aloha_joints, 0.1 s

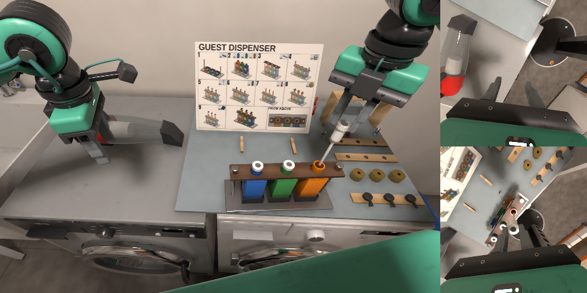R joints 116 71 -86 133 117 -105 -61, 368 -307 303, -1 0 -100, -80 -59 1, 23. L joints 103 45 -84 124 -74 97 -8, 443 158 251, 0 0 -100, -100 -3 0, 54. Torso joints 631. Base. Camera 130 -16 568, 64 -13 -76, -20 -98 0
[1.795, 0.779, -1.468, 2.162, -1.294, 1.698, -0.137, 0.49, 2.031, 1.243, -1.497, 2.318, 2.042, -1.834, -1.062, 0.21, 0.631, 0.000, 0.000, 0.000]

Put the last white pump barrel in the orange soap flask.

[1.795, 0.779, -1.468, 2.162, -1.294, 1.698, -0.137, 0.49, 1.984, 1.265, -1.514, 2.354, 1.989, -1.795, -1.065, 0.12, 0.631, 0.000, 0.000, 0.000]
